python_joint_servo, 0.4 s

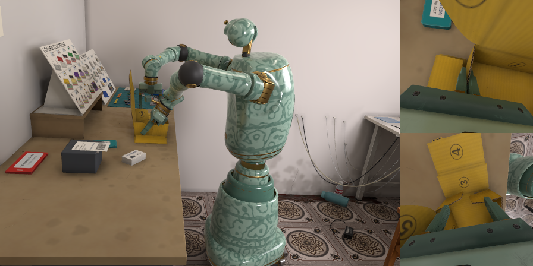R joints 115 24 -105 90 -107 96 -59, 537 -97 82, -1 1 -100, -100 -6 1, 81. L joints 118 27 -123 117 -151 78 -95, 551 120 28, 58 3 -81, 5 -100 0, 2. Torso joints 238. Base. Camera 471 1508 528, -11 -94 -33, -99 9 9
right.servo_j([2.000, 0.415, -1.827, 1.573, -1.873, 1.682, -1.029])
right.gripper.move(0.081)
left.servo_j([2.051, 0.470, -2.148, 2.034, -2.630, 1.361, -1.663])
left.gripper.move(0.002)
torso.move(0.238)
base.move(0.000, 0.000, 0.000)

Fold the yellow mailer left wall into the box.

right.servo_j([1.992, 0.414, -1.830, 1.573, -1.876, 1.675, -1.025])
left.servo_j([2.056, 0.476, -2.151, 2.039, -2.629, 1.362, -1.666])
left.gripper.move(0.000)
base.move(0.000, 0.000, -0.001)
